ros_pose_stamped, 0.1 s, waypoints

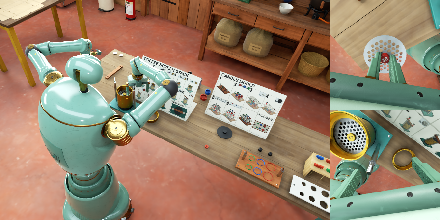R 454 -2 186, 0 0 -100, 84 -55 0, 110. L 383 373 165, 1 0 -100, -54 -84 -1, 19. Base. Camera -372 -812 1290, 55 39 -74, 64 -77 7
right_pose: {position: {x: 0.4536, y: -0.0020, z: 0.1857}, orientation: {x: 0.880, y: 0.475, z: 0.002, w: 0.001}}
right_gripper: {position: 0.1100}
left_pose: {position: {x: 0.3828, y: 0.3731, z: 0.1649}, orientation: {x: -0.959, y: 0.282, z: -0.006, w: 0.004}}
left_gripper: {position: 0.0187}
base: {forward: 0.0000, left: 0.0000, turn_left: 0.000}

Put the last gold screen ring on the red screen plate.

right_pose: {position: {x: 0.4679, y: -0.0721, z: 0.1160}, orientation: {x: 0.883, y: 0.469, z: 0.002, w: 0.003}}
left_pose: {position: {x: 0.3975, y: 0.2880, z: 0.2204}, orientation: {x: -0.959, y: 0.282, z: -0.005, w: 0.003}}
left_gripper: {position: 0.0002}
base: {forward: -0.0004, left: 0.0002, turn_left: 0.001}
